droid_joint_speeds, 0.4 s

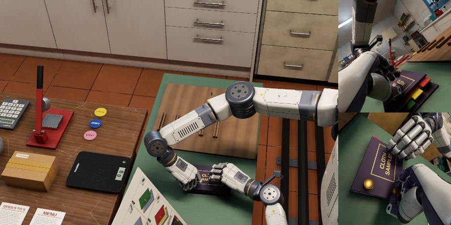R joints 77 16 -99 50 114 -100 -136, 550 -140 24, 0 0 -100, -98 19 0, 5, tips 18 32 105, 19 61 107, 7 43 71, -10 40 62, -21 39 56. L joints 17 4 -72 101 -52 -53 67, 444 -179 49, 63 -30 -71, -64 31 -70, 14, tips 15 -33 123, 21 -62 126, 4 -62 125, -12 -63 122, -28 -65 109. Torso joints 688. Base. Camera 378 761 1304, 17 -69 -71, -98 -20 -4

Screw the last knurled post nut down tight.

[-0.11, 0.62, 0.20, 0.69, 0.25, 1.03, 1.63, 1.00, 0.000, 0.002, -0.001, 0.000, -0.003, 0.000, 0.000, 0.000, -0.010, 0.000, 0.001, -0.007, 0.001, 0.003, -0.006, 0.00, 0.00, 0.00, 0.00, 0.00, 0.00, 0.00, 0.57, 0.000, -0.003, 0.002, 0.000, 0.000, 0.000, 0.000, 0.000, 0.000, 0.000, 0.000, 0.000, 0.000, 0.000, 0.000, 0.001, 0.000, 0.000, 0.000]
